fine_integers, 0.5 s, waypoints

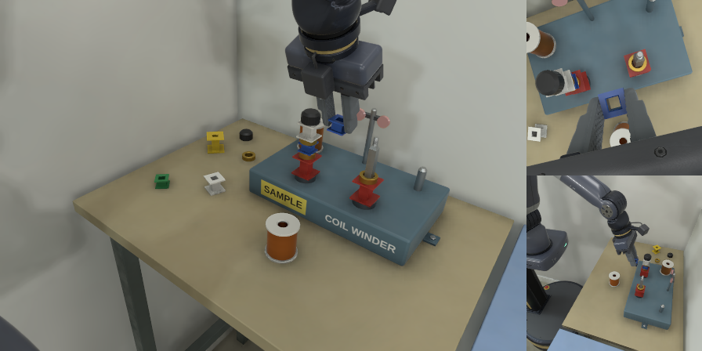R 591 -117 206, 38 -4 -92, -10 -99 -1, 24. Camera 89 -316 451, 71 46 -54, 55 -83 2
59102,-11704,20590,30609,-1599,6158,2440

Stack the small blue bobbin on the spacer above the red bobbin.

63198,-16209,20076,30594,-1547,6174,2054
